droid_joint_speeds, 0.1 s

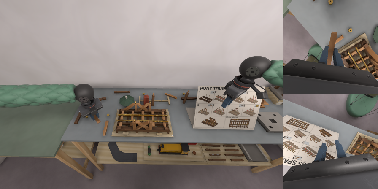R joints 116 82 -119 131 91 -86 16, 541 -427 1163, 0 0 -100, -54 84 0, 30. L joints 88 67 -107 136 71 -80 -66, 531 291 1035, 6 6 -100, 67 -74 0, 17. Torso joints 830. Base. Head 1 43. Camera 143 1 1594, 73 2 -69, 3 -100 0

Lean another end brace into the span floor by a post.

[0.00, 0.00, 0.00, 0.00, 0.00, 0.00, 0.00, 0.73, -0.04, -0.13, 0.19, -0.04, 0.44, 0.08, 0.62, 1.00, 0.000, 0.000, 0.000, 0.00, 0.00, 0.00]
